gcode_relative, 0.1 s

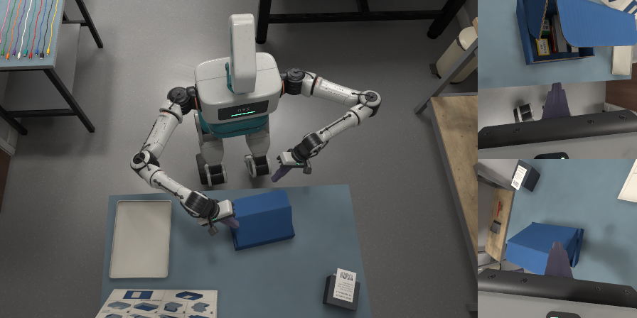R 574 -125 250, 17 46 -87, 1 -88 -47, 0. L 396 86 147, 14 -49 -86, 0 -87 50, 0. Base. Camera 885 -214 1654, -37 10 -92, 22 98 2

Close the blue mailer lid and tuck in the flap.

T1 G91 G1 X0.2 Y10.4 Z-4.5
T2 G91 G1 X0.5 Y-5.3 Z0.0 A-0.2 B0.2 C0.0 S0.0
